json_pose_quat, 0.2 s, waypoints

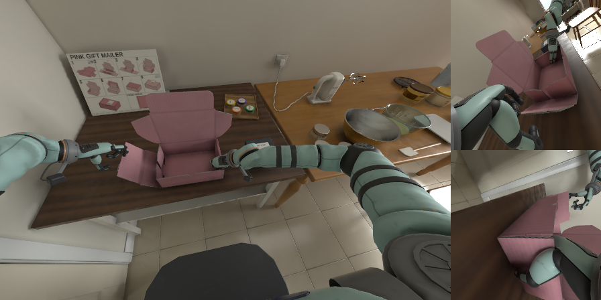R 507 -79 21, 52 -5 -85, 10 99 0, 8, tips 13 28 103, 18 48 104, 4 49 105. L 498 270 139, 4 -13 -99, -61 78 -13, 29, tips 13 -11 90, 13 -68 91, 5 -37 62. Base. Head -11 43. Camera 157 -27 580, 59 -13 -79, -19 -98 2
{"right": {"position": [0.507, -0.079, 0.021], "rotation": [0.270, 0.049, 0.962, -0.013], "gripper": 0.008, "thumb": [0.013, 0.028, 0.103], "index": [0.018, 0.048, 0.104], "middle": [0.004, 0.049, 0.105]}, "left": {"position": [0.498, 0.270, 0.139], "rotation": [0.002, 0.324, -0.943, 0.069], "gripper": 0.029, "thumb": [0.013, -0.011, 0.090], "index": [0.013, -0.068, 0.091], "middle": [0.005, -0.037, 0.062]}, "base": [0.000, 0.000, 0.000], "head": [-0.191, 0.757]}

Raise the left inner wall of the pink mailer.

{"right": {"position": [0.506, -0.075, 0.022], "rotation": [0.269, 0.048, 0.962, -0.015], "gripper": 0.000, "thumb": [0.013, 0.031, 0.102], "index": [0.017, 0.047, 0.103], "middle": [0.004, 0.047, 0.104]}, "left": {"position": [0.499, 0.274, 0.139], "rotation": [0.002, 0.309, -0.948, 0.074], "gripper": 0.028, "middle": [0.005, -0.037, 0.061]}, "base": [0.000, 0.000, 0.001], "head": [-0.189, 0.757]}
